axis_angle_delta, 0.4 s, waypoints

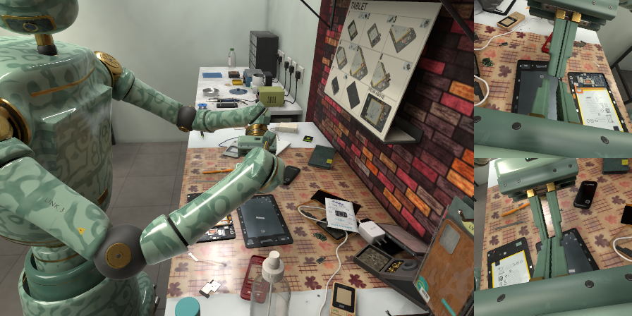R 591 10 129, -1 80 -59, 100 1 0, 1. L 590 38 116, 1 -85 -52, -100 -1 -1, 12. Base. Camera 567 -655 553, -4 87 -48, 100 5 1

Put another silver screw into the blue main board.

right position: 0.0 0.0 0.0; gripper: 0.4
left position: 0.0 -0.5 0.1; rotation: -0.14 -0.98 0.17 0.1
base: 0.0 0.0 0.0
